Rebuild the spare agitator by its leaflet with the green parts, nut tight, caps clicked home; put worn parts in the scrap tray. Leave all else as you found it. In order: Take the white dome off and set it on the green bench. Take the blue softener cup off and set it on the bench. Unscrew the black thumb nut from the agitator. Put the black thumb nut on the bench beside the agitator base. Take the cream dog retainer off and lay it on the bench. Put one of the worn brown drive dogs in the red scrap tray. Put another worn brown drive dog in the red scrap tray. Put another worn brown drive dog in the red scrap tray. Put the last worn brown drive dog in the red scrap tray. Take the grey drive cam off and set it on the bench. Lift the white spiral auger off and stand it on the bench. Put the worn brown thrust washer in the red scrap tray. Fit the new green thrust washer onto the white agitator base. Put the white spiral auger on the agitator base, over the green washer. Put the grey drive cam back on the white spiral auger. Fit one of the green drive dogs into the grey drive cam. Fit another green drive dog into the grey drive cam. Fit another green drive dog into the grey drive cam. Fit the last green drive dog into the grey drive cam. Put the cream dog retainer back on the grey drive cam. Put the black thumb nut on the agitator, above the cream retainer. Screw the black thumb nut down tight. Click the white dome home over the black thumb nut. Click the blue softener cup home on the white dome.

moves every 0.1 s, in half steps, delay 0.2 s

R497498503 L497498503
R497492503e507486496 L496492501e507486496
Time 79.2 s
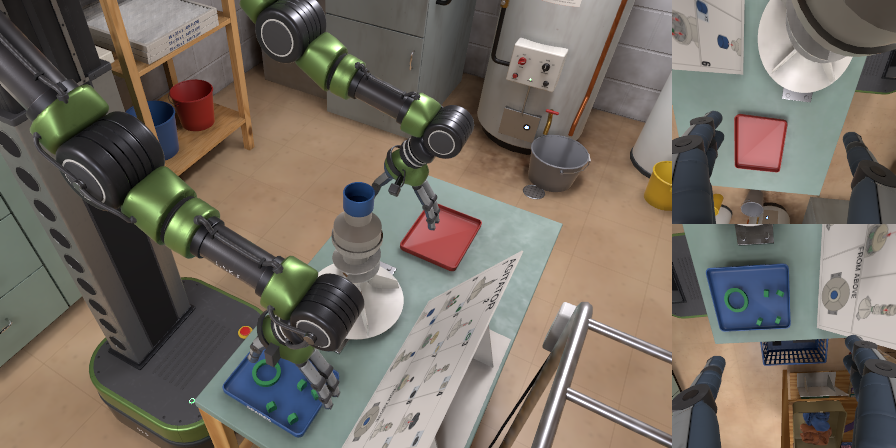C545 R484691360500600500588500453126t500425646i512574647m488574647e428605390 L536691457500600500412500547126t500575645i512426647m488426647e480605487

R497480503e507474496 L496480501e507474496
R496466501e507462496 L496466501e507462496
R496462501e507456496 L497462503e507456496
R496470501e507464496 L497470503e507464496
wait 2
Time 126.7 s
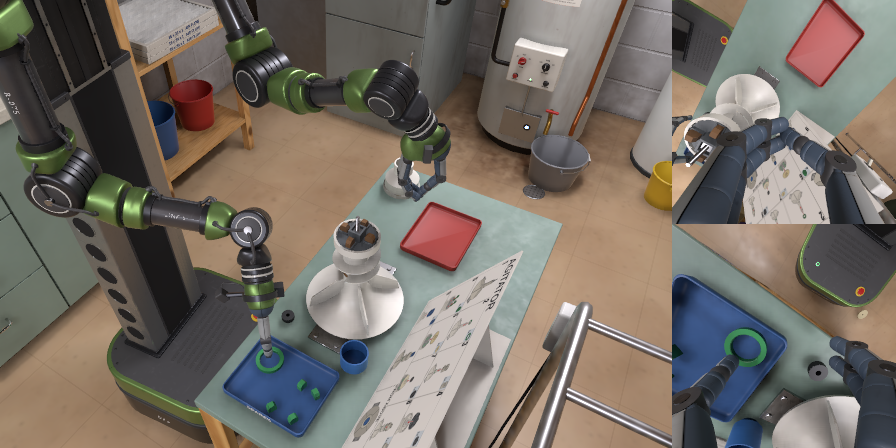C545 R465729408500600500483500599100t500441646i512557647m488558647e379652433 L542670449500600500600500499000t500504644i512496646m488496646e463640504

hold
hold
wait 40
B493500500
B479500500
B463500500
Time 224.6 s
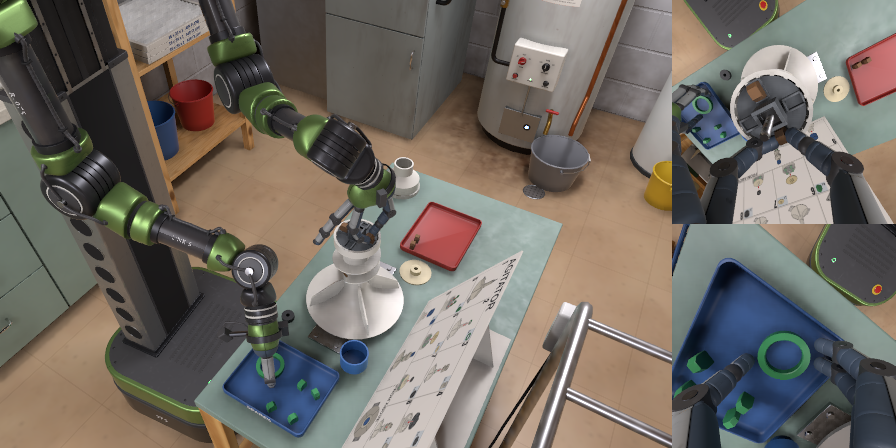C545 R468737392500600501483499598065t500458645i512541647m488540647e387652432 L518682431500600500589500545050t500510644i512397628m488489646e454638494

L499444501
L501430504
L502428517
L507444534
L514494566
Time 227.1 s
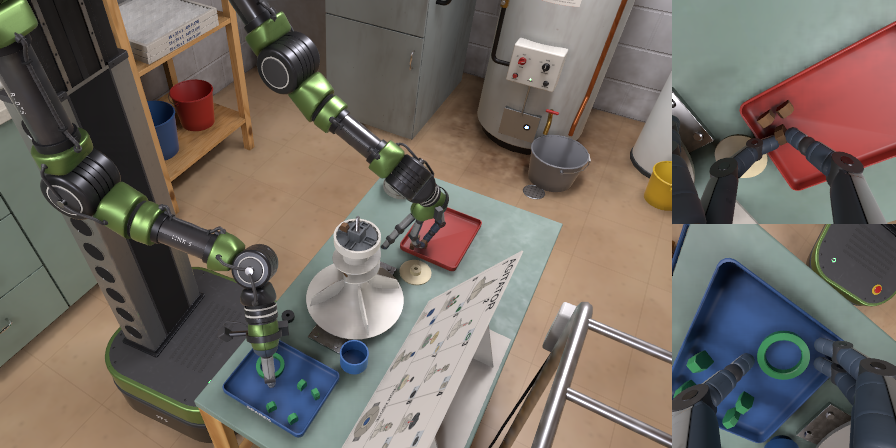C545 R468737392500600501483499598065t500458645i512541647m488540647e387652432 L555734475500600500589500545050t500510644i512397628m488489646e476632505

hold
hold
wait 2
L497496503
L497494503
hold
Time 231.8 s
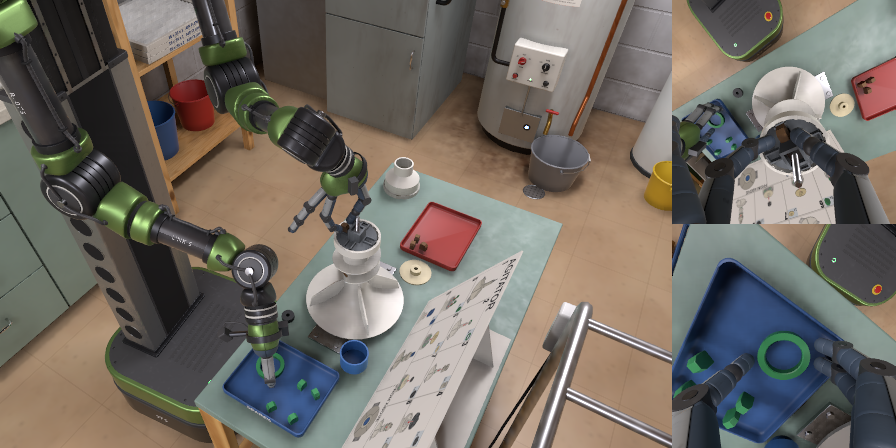C545 R468737392500600501483499598065t500458645i512541647m488540647e387652432 L505681438500600500589500545058t500516645i512397628m488484647e446644503

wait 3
L500500503
hold
hold
Lt500493499m500507498
hold
Lt500493498m500507498
Lt500492497m500506497
Lt500492497
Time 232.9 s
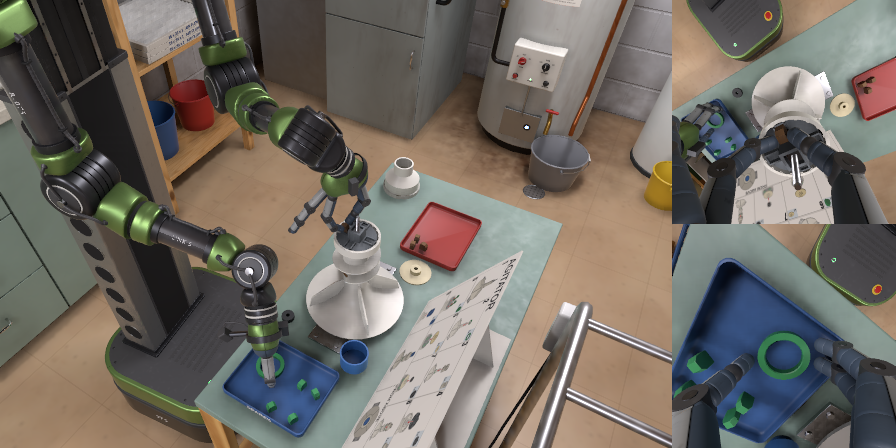C545 R468737392500600501483499598065t500458645i512541647m488540647e387652432 L505682438500600500589500545052t500511645i512397628m488488646e446644503

Lm500507497
hold
Lt500495498
hold
hold
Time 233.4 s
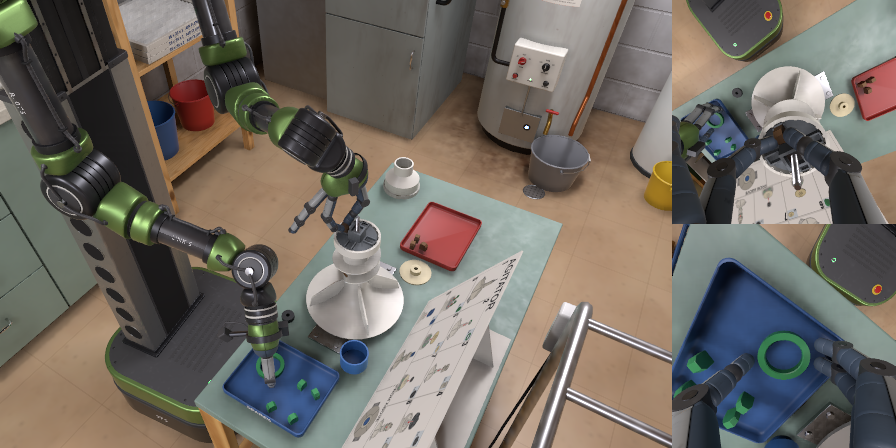C545 R468737392500600501483499598065t500458645i512541647m488540647e387652432 L506682439500600500589500545049t500508644i512397628m488487645e446644503

L499484501
L497468503
L500448506
L504444516
L516472547
L532510585
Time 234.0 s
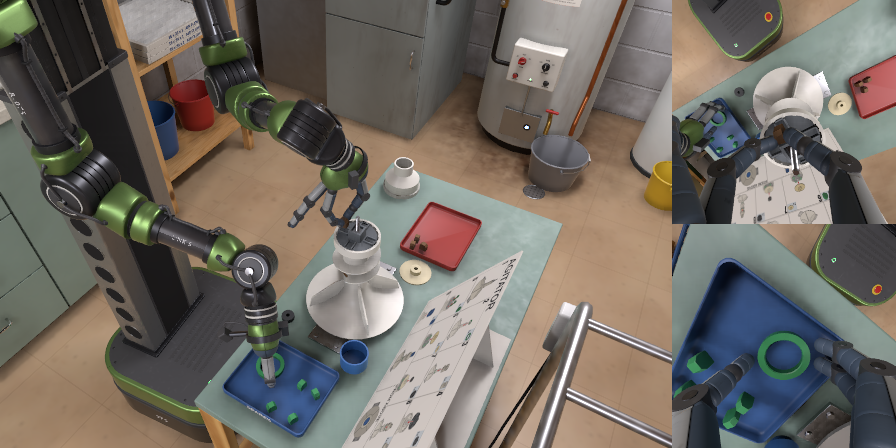C545 R468737392500600501483499598065t500458645i512541647m488540647e387652432 L506676439500600500589500545049t500508644i512397628m488487645e446644502

L544546620
L555564637
L563574640
L573578634
L585578620
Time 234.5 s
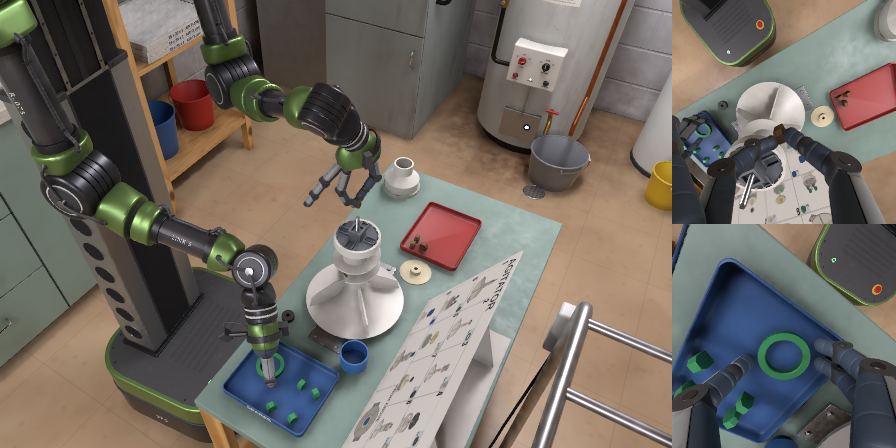C545 R468737392500600501483499598065t500458645i512541647m488540647e387652432 L513681458499600500589501545049t500508644i512397628m488487645e445647512

L598580608
L615578593
L627580582
L631580572
L626588564
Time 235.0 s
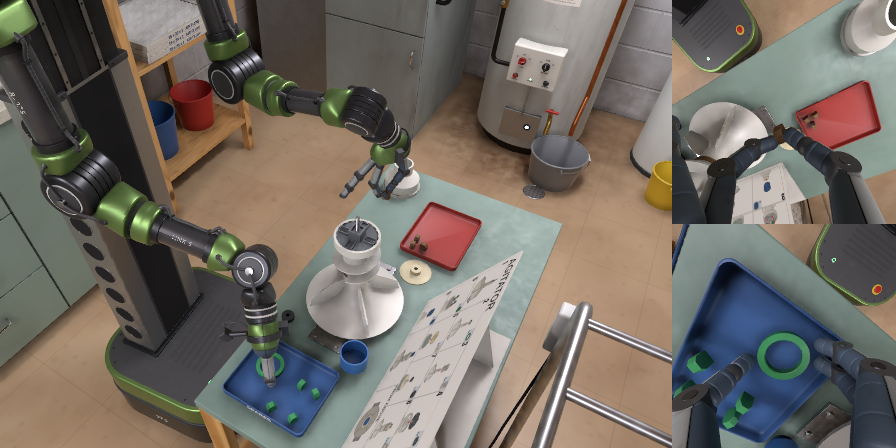C545 R468737392500600501483499599065t500458645i512541647m488540647e387652432 L532697480499600500589501545049t500508644i512397628m488487645e445649521

L601602548
L572618534
L539620519
L517612506
L504586502
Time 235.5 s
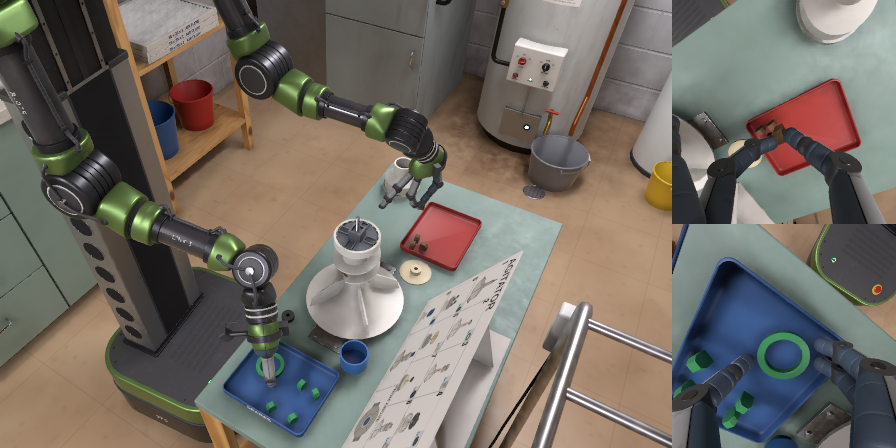C545 R468737392500600501483499599065t500458645i512541647m488540647e387652432 L554718491499600500589501545049t500508644i512397628m488487645e460644519

L499562499
L499542499
L497530500
L497518500
hold
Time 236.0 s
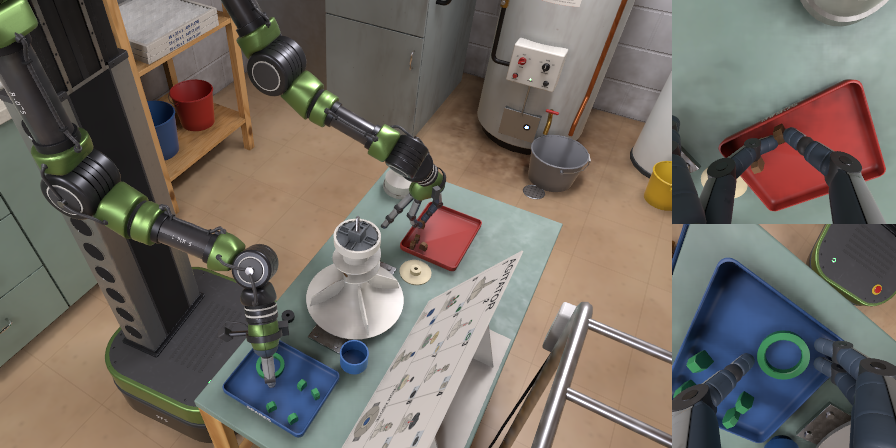C545 R468737392500600501483499598065t500458645i512541647m488540647e387652432 L555733491499600500589501545049t500508644i512397628m488487645e468640516

hold
hold
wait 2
Lt500504500m500497500
Lt500503499
Lt500503499
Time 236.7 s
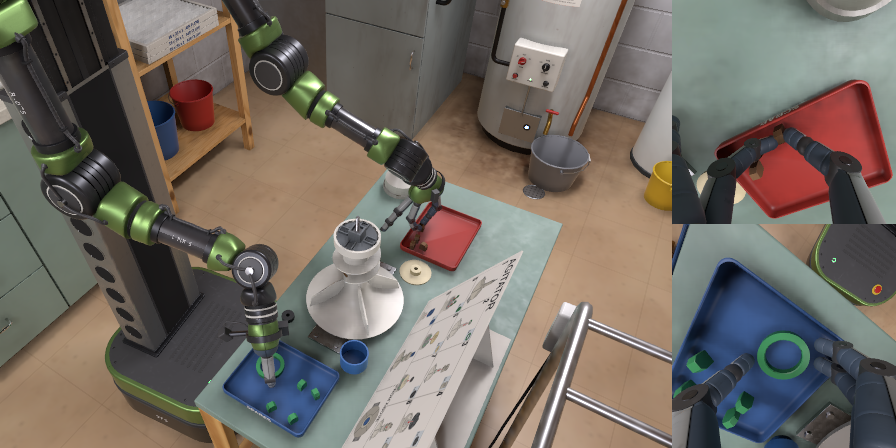C545 R468737392500600501483499599065t500458645i512541647m488540647e387652432 L555735491500600500589500545049t500508644i512397628m488487645e469639515

Lt500504500m500497500
Lt500504501m500499500
Lt500503502m500500501
hold
Lt500501501
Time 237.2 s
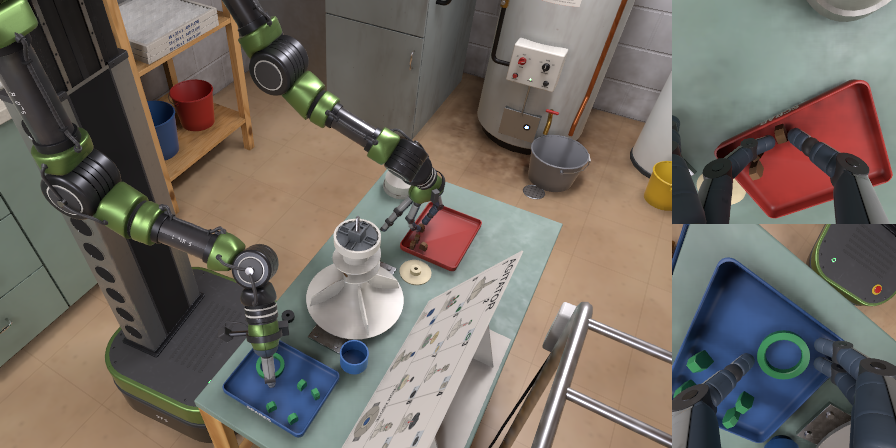C545 R468737392500600501483499599065t500458645i512541647m488540647e387652432 L555735491500600500589500545057t500514644i512397628m488483645e469639515

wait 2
Rt500508500i500492500m500492500 L499478501
Rt500502500i500498500m500498500 L499460501
Rt500507499i500495499m500495499 L499458501
Rt500505500i500495500m500495500
hold
Rt500499500i500495500m500500501
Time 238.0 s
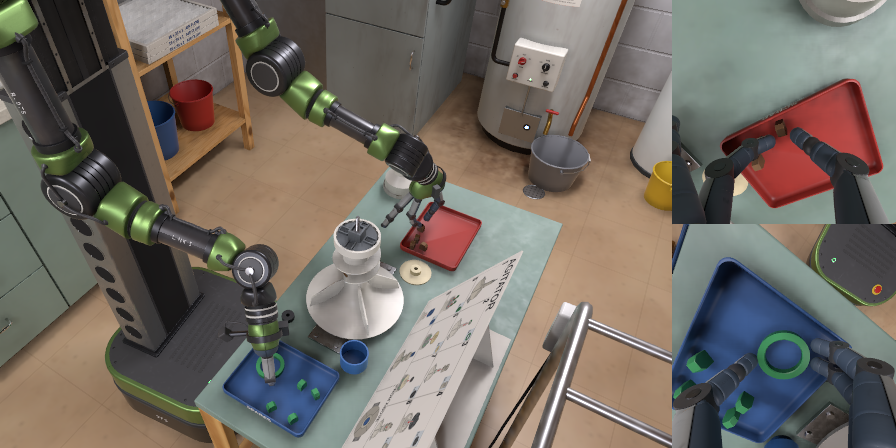C545 R468737392500600501483499599057t500463645i512537647m488536646e387652432 L555731491500600500589500545058t500515645i512397628m488484646e467641516

Rt500503500i500498500m500498500
Rt500509498i500495499m500494499
Rt500514497i500492498m500490498
Rt500514497i500491498m500490498
R499492501t500514497i500489498m500489498 L497486500500502500500t500522500i500555520m500480500
R499480501 L496462498500508500500i500566519
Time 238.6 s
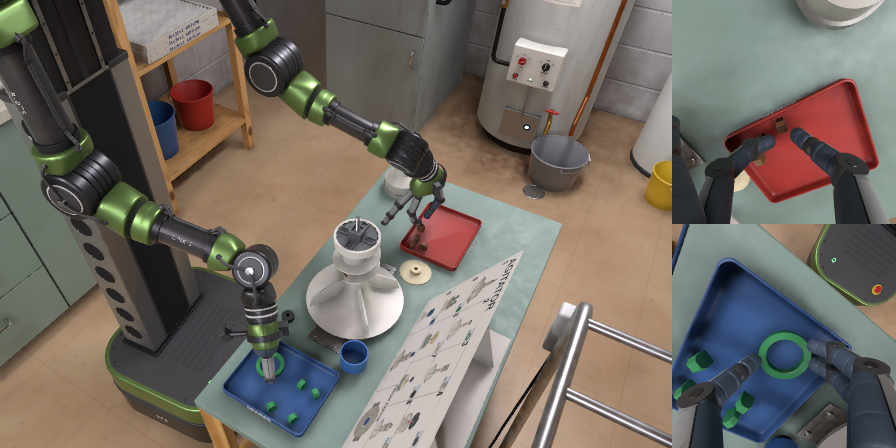C545 R468737392500600501483499599050t500467645i512533646m488534647e387652432 L555730491500600500589500545058t500515645i512397628m488484646e466641517

R500464500 L488434487500516500500
R500448500500498500500 L475410469500526500500i500525500
R514442501500496500500 L459396446500532500500m500497500
R545444502500492500500 L441392424500538500500t500501500
R586456505500490500500 L429392408500540500500
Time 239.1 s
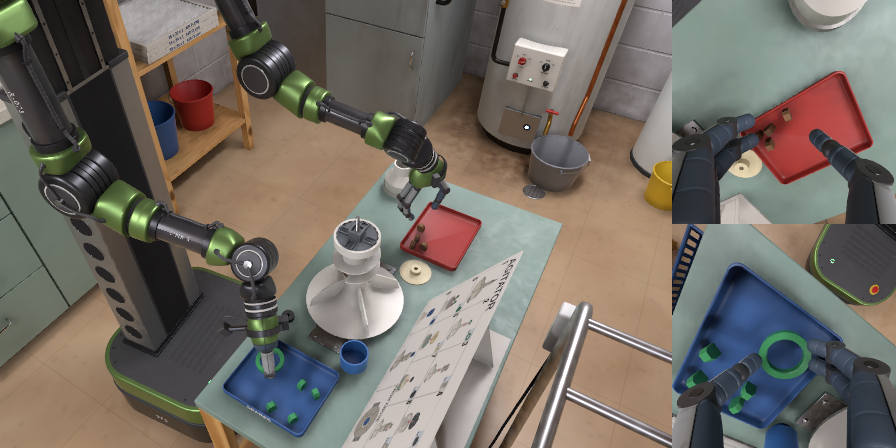C545 R468733392500600501483499598049t500467645i512533646m488534647e386652433 L554721490500600500592500538057t500537645i512460647m488465646e462644518

R626468507500490500500 L422392400500540500500
R648476508500488500500 L421392396499540501500
R662480509500488500500 L421392396499540501500
R651482508500488500500 L420394397500542503500
R630488509500490500500 L420394397500542503500
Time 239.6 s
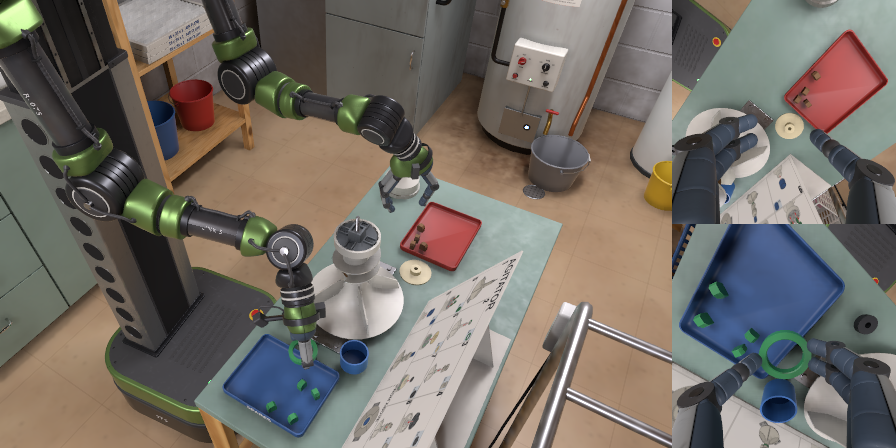C545 R489724393499600501476499597049t500467645i512533646m488534647e400650429 L540697470501600500600499510057t500537645i512463647m488464646e451647518

R592498508501492499500 L418392396500542500500
R552512507 L418390396500540500500
R521520502 L420398397499540501500
R504520502499498499500 L424408402500540503500
R500516500 L434440416500540503500
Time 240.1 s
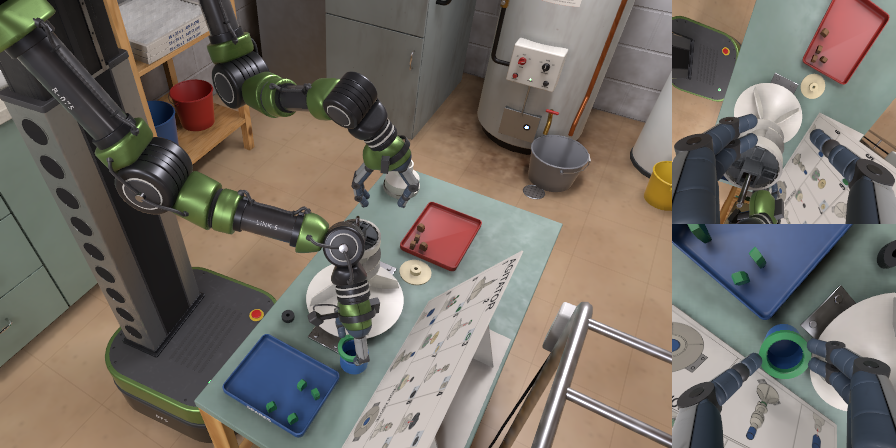C545 R511724394499600501470498595049t500467645i512533646m488534647e424642426 L524676449501600500598499481057t500537645i512463647m488464646e448647513

L448482434499538501500
L465524456499534501500
L480550475499528501500
L491552490500520500500
L496534498500512500500
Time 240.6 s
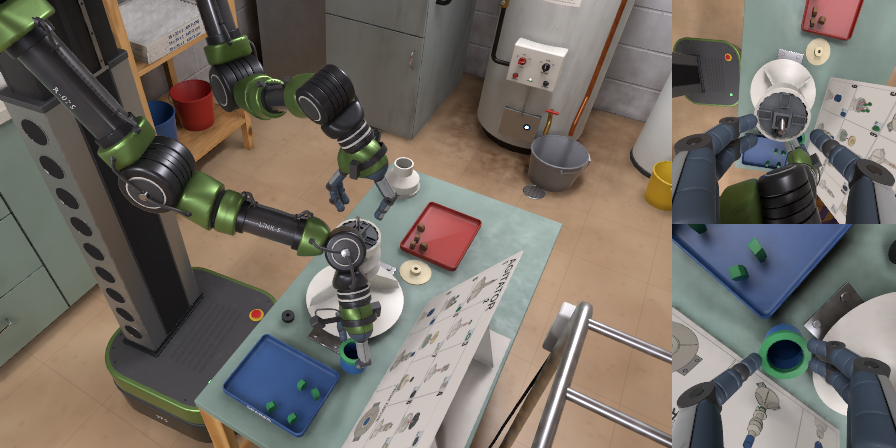C545 R511726394499600501469499595049t500467645i512533646m488534647e426641426 L513670434500600500590500456057t500537645i512463647m488464646e448645506

hold
hold
L499500501
hold
hold
Rt500506499i500495499m500494499 L499506501t500495500i500505500m500505500
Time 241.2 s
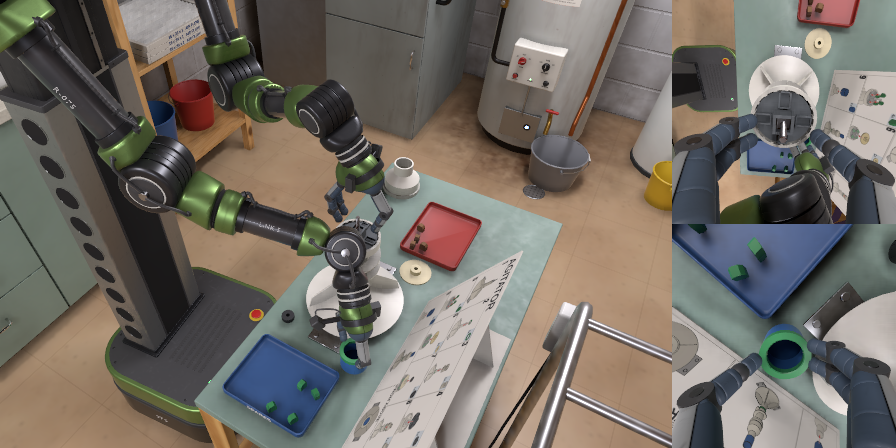C545 R511727394499600501469499595049t500467645i512533646m488534647e426641425 L512675433500600500586500450057t500537645i512463647m488464646e447646508

Rt500501500i500499500m500499500 L499514501
Rt500499500i500501500m500502500 L499522501500498500500t500495500i500505500m500505500
Rt500498500i500503500m500503500 L499526501t500495500i500506500m500505500
Rt500497500i500504500m500504500 L499526501499496499500t500495500i500506500m500505500
R497498500501502499500t500492500i500508500m500507500 L499522501t500495500i500506500m500505500
R497498500502506490500t500492500i500506500m500505500 L497516503t500495500i500506500m500505500
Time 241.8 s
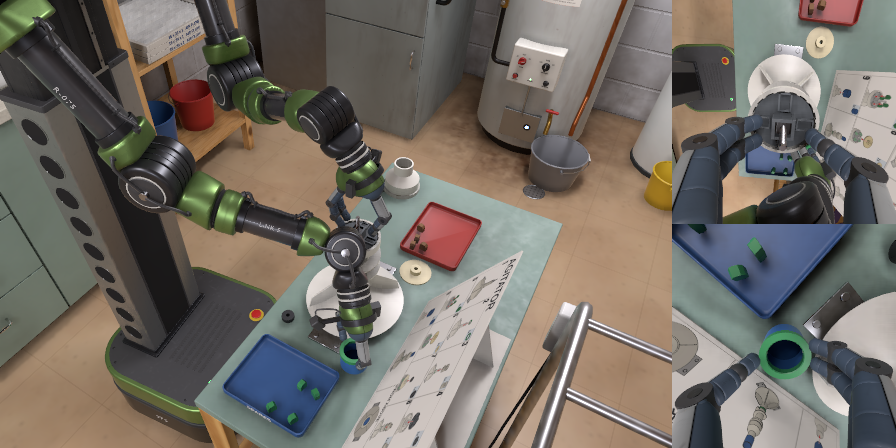C545 R511727394499600501469499595054t500465645i512535646m488536647e426641425 L512679433500600500587500451044t500531645i512470647m488470647e447646508

R497498500504512480500 Lt500495500i500506500m500505500
R497500500509522468500t500498500 Lt500495500i500506500m500505500
R496502498512528459500 Lt500495500i500506499m500505500
R496502498515532451500 Lt500495500i500506499m500505500
R496502498516532450500 Lt500495500i500503500m500505500
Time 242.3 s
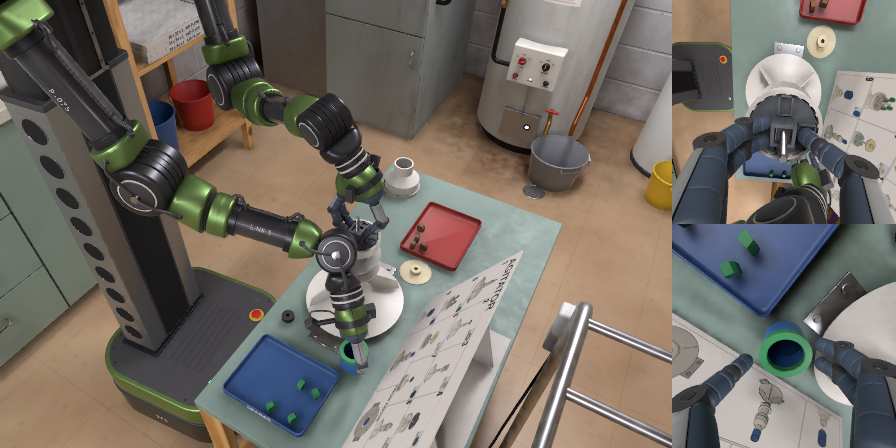C545 R511727394511599503477499597067t500457645i512542646m488541647e422643426 L512682434500600500587500452028t500523645i512478647m488477647e446646509

R497502500518530454500 Lt500499500i500501500m500501500
R497500500516524464500 Lt500492497i500507498m500506498
R500500500511516476500 Lt500484493i500514495m500512495
Lt500479490i500518493m500516494
Lt500480491m500516494
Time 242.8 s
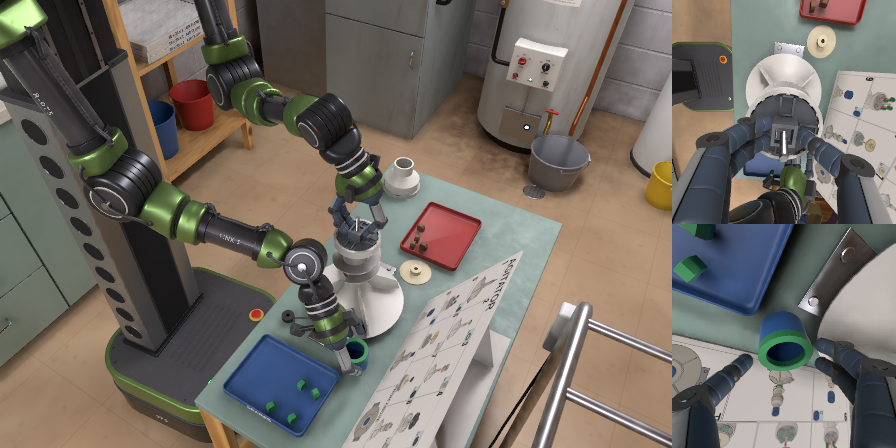C545 R511727394539592508495493600068t500457645i512542646m488541647e409648427 L512681434500600500587500452024t500521646i512480647m488480647e446646509

R499498501 Li500518493m500517494
Lt500481492
hold
L499484501
L499460501
L499428501
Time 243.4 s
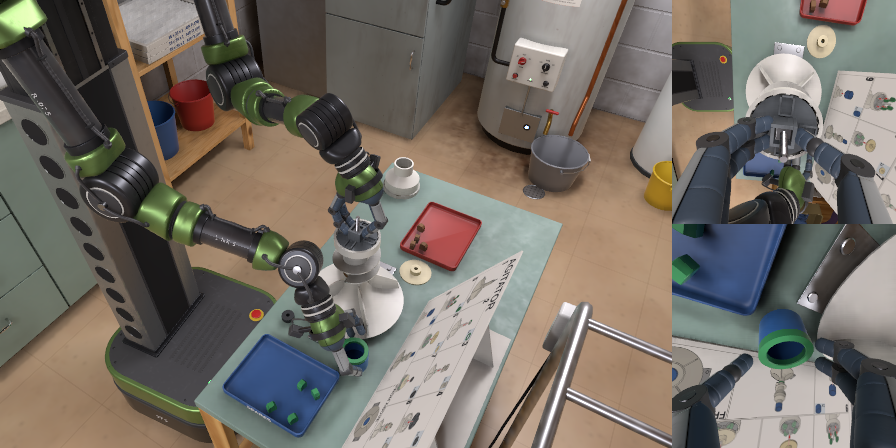C545 R512727393545589509498491600068t500457645i512542646m488541647e407648427 L512682434500600500587500452021t500518644i512481647m488480646e446646509

L499400501
L500380503500496500500
L501370507500490500500
L505400523501484501500
L513462547501482501500
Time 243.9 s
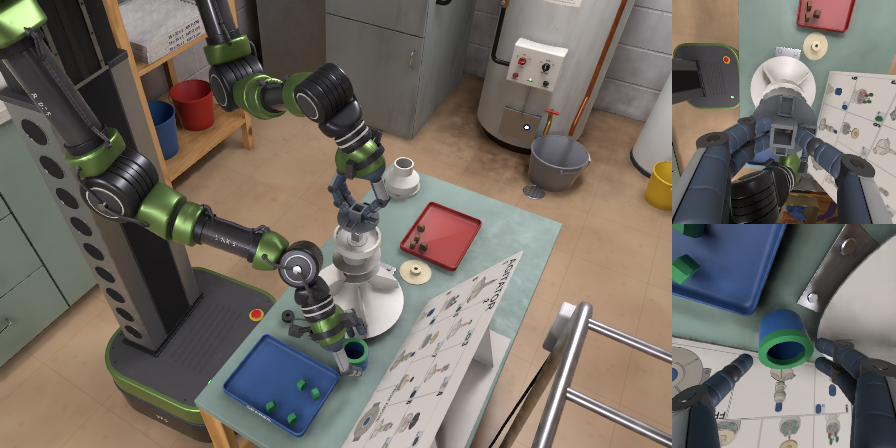C545 R512727393544589509498491600068t500457645i512542646m488541647e407648427 L512665434500600499588499452021t500518644i512481647m488480646e448645506

L522530575501480501500
L528582596500480500500
L532608606500480500500
L530620610500480500500
L532624609500480500500
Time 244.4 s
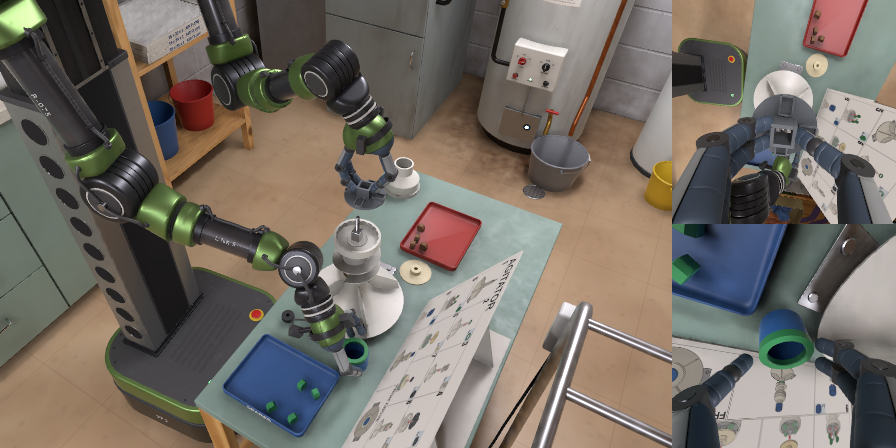C545 R512727393544589509498491600068t500457645i512542646m488541647e407648427 L516664445500600500593500464021t500518644i512481647m488480646e449645508

L532626609501480499500
L532626609501480499500
L533626611501480499500
L532626612499480499500
L532626612499480499500
